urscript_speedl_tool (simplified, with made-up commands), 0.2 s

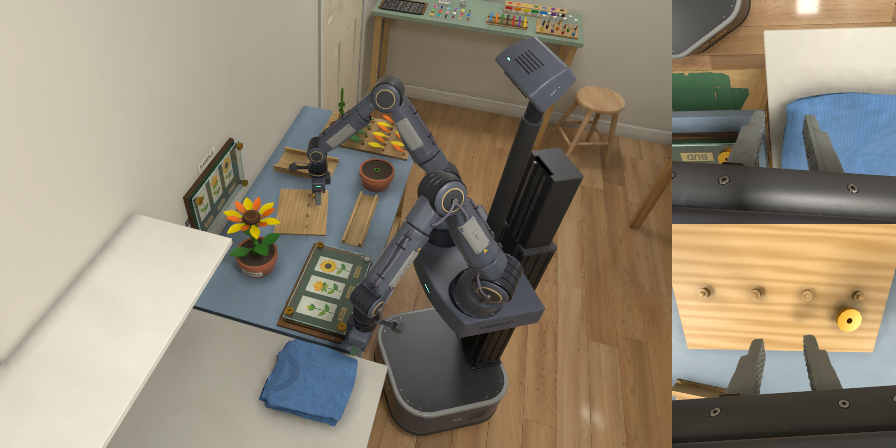R -38 1263 1347, 1 100 0, -8 1 100, 35. L 101 1227 712, 0 100 0, -41 0 -91, 35. Base. Camera 1335, 2 72 69, 100 -2 0

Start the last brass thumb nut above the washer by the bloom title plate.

right: speedl(in_tool([-0.001, 0.204, 0.015, -0.03, 0.04, -0.83]), a=5)
right: rq_move(173)
left: speedl(in_tool([0.000, 0.000, 0.000, 0.00, 0.00, 0.00]), a=5)
left: rq_move(173)
set_base([0.000, 0.000, 0.00])
